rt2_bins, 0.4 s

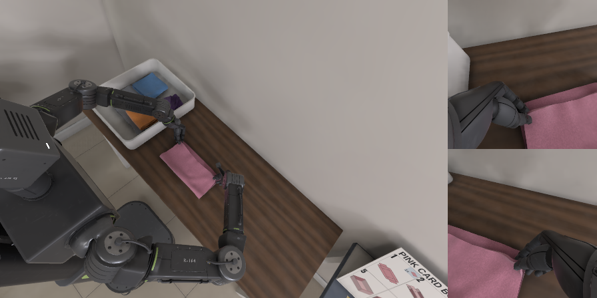R 503 -169 838, -38 49 -78, 88 -6 -47, 0, tips 13 35 106, 17 46 106, 4 43 107, -11 38 102, -23 40 92. L 507 80 837, -39 -53 -76, -85 -11 51, 0, tips 12 -30 106, 17 -42 105, 3 -42 106, -11 -39 102, -23 -40 92. Base. Camera 188 -357 1828, 40 24 -89, 70 -70 13

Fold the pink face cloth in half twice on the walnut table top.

0 131 128 125 128 130 128 255 128 128 128 128 128 128 128 128 128 128 128 128 128 128 128 131 128 125 127 130 129 255 128 128 128 128 128 128 128 128 128 128 128 128 128 128 128 128 128 128
